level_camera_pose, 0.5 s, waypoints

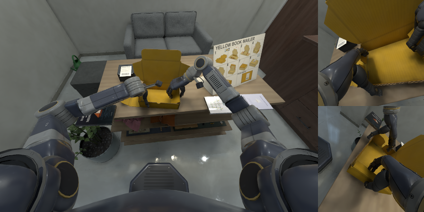R 104 504 435, 4 100 0, -100 4 1, 40, tips 15 18 125, 24 72 125, 6 73 125, -10 41 64, -21 40 59. L -77 508 424, 14 99 1, 20 -1 -98, 96, tips 16 21 117, 21 -118 116, 6 -118 117, -14 -120 115, -28 -114 95. Base. Head 0 54. Camera 552, 0 82 58, 100 0 0
R526626359504600500400504501040t500500500i500500500m500500500r500500500l500500500 L481627356514599501520499402096t500500500i500500500m500500500r500500500l500500500 B500500500 E500500

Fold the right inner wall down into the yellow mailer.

R528628359498600500400498506025t501510499i499493499m500495499r500500499l500500498 L481627356514599501520498402096t500498501i500502502m498502501r502506504l500503502
